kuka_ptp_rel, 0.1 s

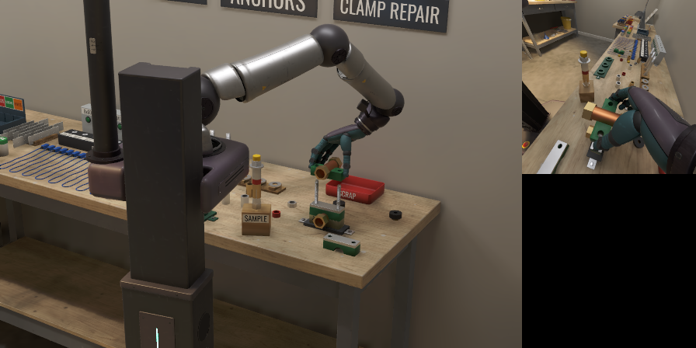R joints 43 75 23 54 6 88 -100, 494 -200 173, -46 10 -88, 22 98 0, 86, tips 15 -1 126, 21 100 125, 4 100 125, -12 94 121, -28 95 107. Torso joints 844. Base. Camera -1503 -717 969, 88 31 -37, 34 -94 0

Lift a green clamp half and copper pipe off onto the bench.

PTP_REL {A1 0.84, A2 0.99, A3 -0.07, A4 -2.14, A5 1.58, A6 -0.45, A7 2.23}
GRIP(71.3)
